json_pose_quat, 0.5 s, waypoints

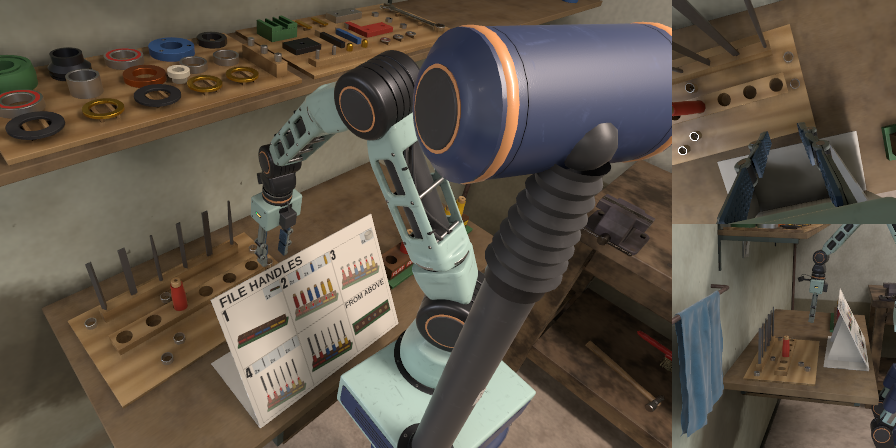R 478 71 159, 9 0 -100, 12 -99 1, 49. Base. Camera -199 480 942, 57 -50 -65, -60 -80 9
{"arm": {"position": [0.478, 0.071, 0.159], "rotation": [0.003, 0.997, 0.059, 0.046], "gripper": 0.049}, "base": [0.000, 0.000, 0.000]}

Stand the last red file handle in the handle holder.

{"arm": {"position": [0.489, 0.260, 0.124], "rotation": [0.000, 0.998, 0.060, 0.034]}}
